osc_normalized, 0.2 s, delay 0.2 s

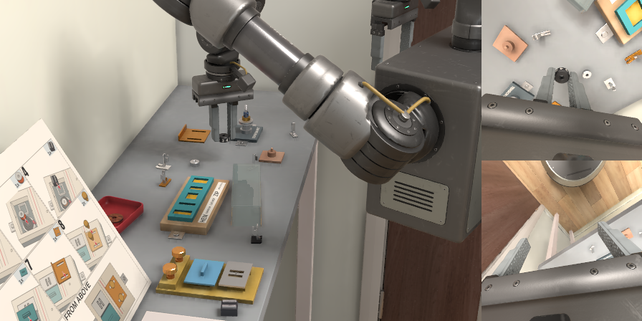R 272 -159 1052, 0 0 -100, 0 100 0, 110. L 485 122 926, 0 0 -100, 53 85 0, 22. Base. Camera -437 1256 1562, 55 -71 -43, -79 -61 -1

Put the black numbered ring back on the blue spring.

[0.000, 0.000, 0.000, 0.000, 0.000, 0.000, -1.00, 0.089, -0.242, 0.071, 0.002, 0.001, 0.014, 1.00, 0.000, 0.000, 0.000]
